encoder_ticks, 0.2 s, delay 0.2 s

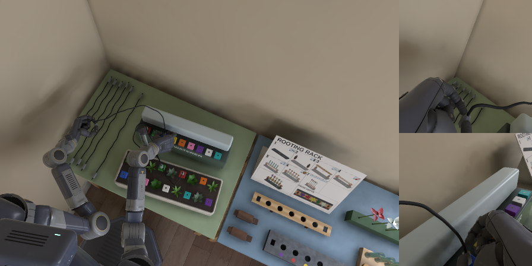R joints -43 32 20 74 -48 -61 103, 638 -20 154, 61 35 -71, 50 -86 0, 8, tips 18 30 107, 18 63 108, 7 43 67, -10 42 58, -22 41 53. L joints -62 37 98 121 10 -67 16, 519 240 242, 64 -54 -55, -64 -77 0, 2, tips 16 -34 107, 18 -57 109, 6 -45 62, -10 -43 55, -22 -42 51. Torso joints 626. Base. Camera 200 -272 1477, 36 7 -93, 40 -91 8
1560,2408,2277,2891,1506,1349,3225,8,18,30,107,18,63,108,7,43,67,-10,42,58,-22,41,53,1342,2469,3161,3419,2163,1284,2228,2,16,-34,107,18,-57,109,6,-45,62,-10,-43,55,-22,-42,51,626,0,0,2048

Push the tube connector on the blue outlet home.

1561,2411,2277,2894,1507,1346,3221,8,18,31,106,17,63,108,7,43,73,-10,41,64,-21,39,59,1342,2468,3161,3419,2163,1285,2228,0,17,-44,102,20,-46,102,6,-45,63,-11,-44,55,-22,-42,51,626,0,0,2048
